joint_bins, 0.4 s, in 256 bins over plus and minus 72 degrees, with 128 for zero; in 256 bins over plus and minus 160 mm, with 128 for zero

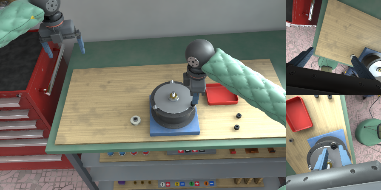R joints 112 69 -88 116 107 -107 148, 626 -404 189, 0 -1 -100, -99 16 0, 31. L joints 126 24 -104 80 -58 97 -126, 810 44 323, 0 0 -100, 0 -100 0, 110. Torso joints 469. Camera 58 -214 930, 64 0 -77, -10 -99 -8

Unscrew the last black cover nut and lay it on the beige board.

128 128 128 128 128 128 135 73 128 128 128 128 128 128 128 255 128
